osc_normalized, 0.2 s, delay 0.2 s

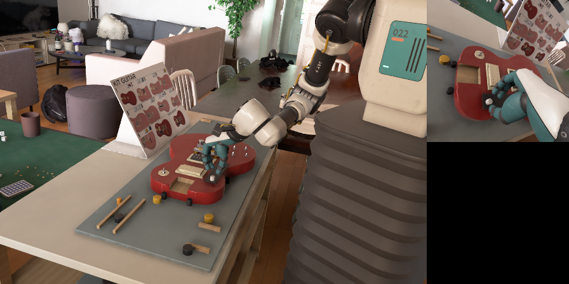R 163 -405 101, 0 0 -100, -6 -100 0, 22, tips 15 29 124, 23 66 125, 6 65 125, -10 41 64, -21 39 59. Base. Camera 885 242 604, -68 -62 -40, -70 71 9

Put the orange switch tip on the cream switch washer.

[0.000, 0.000, 0.000, 0.000, 0.000, 0.000, 0.45, -0.001, -0.039, 0.009, -0.003, 0.044, 0.009, -0.003, -0.021, -0.014, 0.000, 0.000, 0.000, 0.000, 0.000, 0.000, 0.000, 0.000, 0.000]
